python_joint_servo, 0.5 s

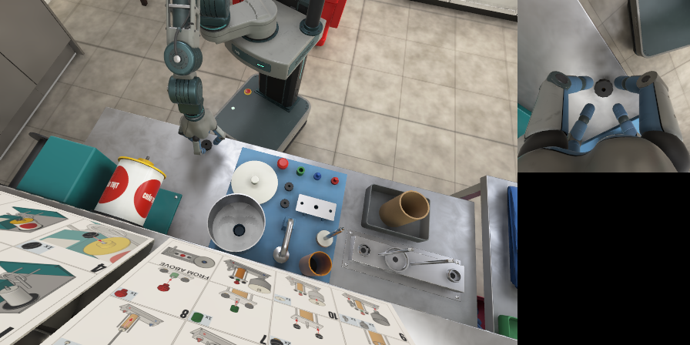R joints 30 -60 29 109 0 42 -88, 528 108 50, -1 0 -100, -47 88 0, 56, tips 0 -37 157, 37 0 157, 0 38 158, -38 0 157. Torso joints 541. Base. Camera 783 501 850, -31 -20 -93, -58 82 2
arm.servo_j([0.521, -1.051, 0.514, 1.904, -0.003, 0.729, -1.532])
arm.gripper.move(0.056)
arm.move_thumb(0.000, -0.037, 0.157)
arm.move_index(0.037, 0.000, 0.157)
arm.move_middle(0.000, 0.038, 0.158)
arm.move_ring(-0.038, 0.000, 0.157)
torso.move(0.541)
base.move(0.000, 0.000, 0.000)

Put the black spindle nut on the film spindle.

arm.servo_j([0.565, -1.104, 0.622, 1.874, -0.002, 0.648, -1.523])
arm.move_middle(0.000, 0.037, 0.158)
torso.move(0.543)
